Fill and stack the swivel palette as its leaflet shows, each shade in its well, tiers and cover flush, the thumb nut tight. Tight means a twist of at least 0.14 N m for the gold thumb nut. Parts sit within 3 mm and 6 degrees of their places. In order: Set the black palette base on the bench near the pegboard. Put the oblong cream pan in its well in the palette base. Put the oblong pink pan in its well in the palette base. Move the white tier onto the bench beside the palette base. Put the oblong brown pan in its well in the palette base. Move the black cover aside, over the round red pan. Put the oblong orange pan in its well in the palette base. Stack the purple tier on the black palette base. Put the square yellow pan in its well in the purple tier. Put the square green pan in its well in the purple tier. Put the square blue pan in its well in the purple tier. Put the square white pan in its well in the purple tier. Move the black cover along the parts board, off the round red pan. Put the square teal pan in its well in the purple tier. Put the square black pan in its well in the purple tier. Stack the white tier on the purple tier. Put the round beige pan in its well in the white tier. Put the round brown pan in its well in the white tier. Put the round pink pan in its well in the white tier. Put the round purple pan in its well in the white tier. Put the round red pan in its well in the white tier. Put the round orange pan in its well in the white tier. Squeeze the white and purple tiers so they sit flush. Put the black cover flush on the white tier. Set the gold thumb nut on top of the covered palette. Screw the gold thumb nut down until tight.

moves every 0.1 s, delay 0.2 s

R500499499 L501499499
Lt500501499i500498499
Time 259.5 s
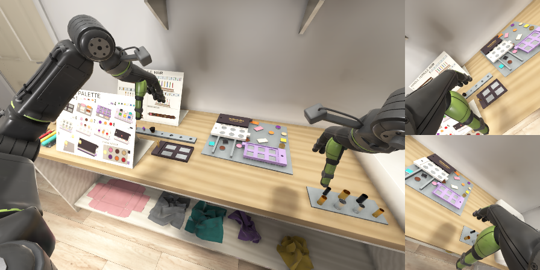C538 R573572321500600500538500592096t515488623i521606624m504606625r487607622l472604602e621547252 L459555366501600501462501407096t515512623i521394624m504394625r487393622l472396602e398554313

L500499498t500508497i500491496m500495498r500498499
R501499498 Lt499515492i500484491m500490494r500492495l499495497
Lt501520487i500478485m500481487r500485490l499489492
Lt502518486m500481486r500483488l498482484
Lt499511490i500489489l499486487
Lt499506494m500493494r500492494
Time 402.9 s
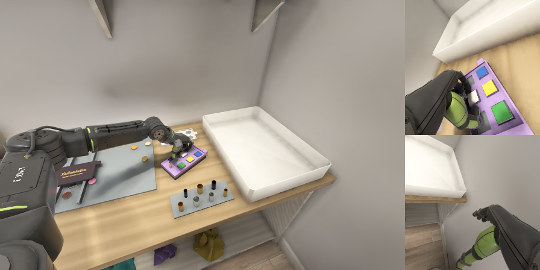C538 R604572283500600500538500592096t515488623i521606624m504606625r487607622l472604602e630550197 L478626386500600500434500425023t517480606i517427608m507457573r490460564l478460556e406561320

Lr500500501
L500495499l501500501
L499489499
L499483499l501500501
L500482499
L500487499
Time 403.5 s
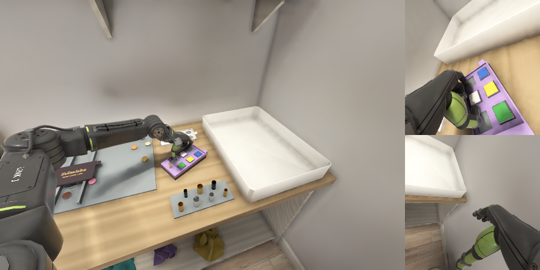C538 R604572283500600500538500592096t515488623i521606624m504606625r487607622l472604602e630550197 L477624386500600500434500425022t516479607i517427608m507457574r490460566l479460559e405560319

hold
L499497499
hold
hold
L500499499t500501501i499497501m499500501
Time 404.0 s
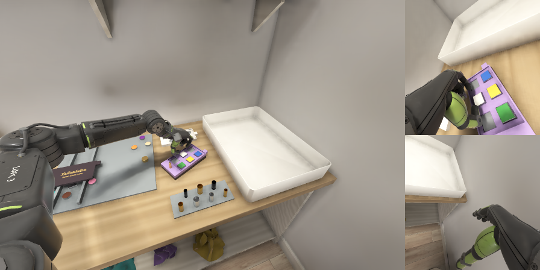C538 R604572283500600500538500592096t515488623i521606624m504606625r487607622l472604602e630550197 L477619386500600500434500425022t516479607i517427608m507457574r490460566l479461559e405559319

Lt501510510i499487505m499496513r500501504l500501502
Lt501527514i501464506m498473535r499491529l500500517
Lt500544507i502454501m498435538r495454548l497481540
Lt496546492i505458494m499421521r495422538l492439539
Lt496533487m500441502r499423512l490419511
Lt498515490i503490495l490434487
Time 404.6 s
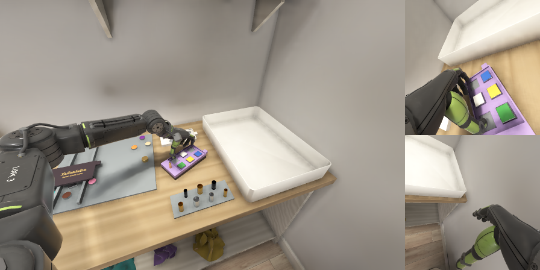C538 R604572283500600500538500592096t515488623i521606624m504606625r487607622l472604602e630550197 L478620386500600500434500425095t517512620i517387614m504417615r488439607l478455589e405559319

Lt501506494m500489495r502482493l498467480
Lt502502497r501490494l501490490
L499494499t501493506i500511510m500510509r500508508l505509509
L499485499t500489509m500511510l503511511
L488479497t500489508i500512509m500512509l502512510
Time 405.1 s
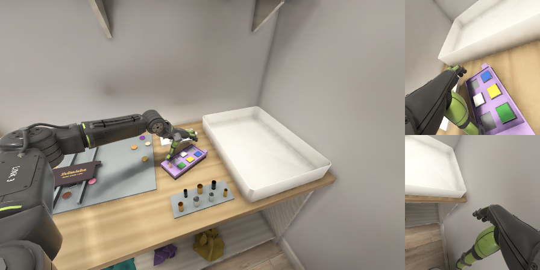C538 R604572283500600500538500592096t515488623i521606624m504606625r487607622l472604602e630550197 L478619385500600500434500425096t515536607i521371607m504370609r488372606l470377586e405559319

L470480491t500490506i500515509m500513508r500513508l500511508
L452486487500494500500i500514508m500513507r500511506l500504503
L440493483500486500500i500509505m500505503r500505503l500505503
L435498482500480500500t500497502i500505503m500505502r500504502
L434499482500477500500t500496503m500502501
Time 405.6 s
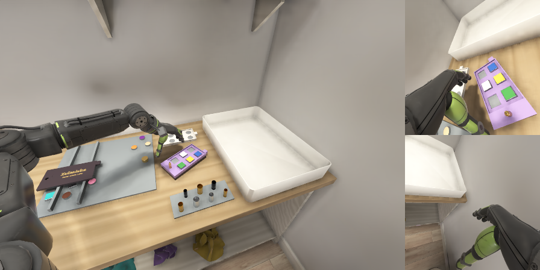C538 R603572283500600500538500592096t515488623i521606624m504606625r487607622l472604602e630550197 L463611382500600500439500421096t515521618i521391623m504392624r488392621l472393601e396556312

L434500482500476500500t500493504m499500500r500502501
L435500482500476500500t500499500i500502501m500502501
L435499482499476500500t500499500i500499500m500501500
L434499482499476500500t500496501i500498499m500501500e484496460
L434499482500476501500t500491503i500501500m500501500e487498462
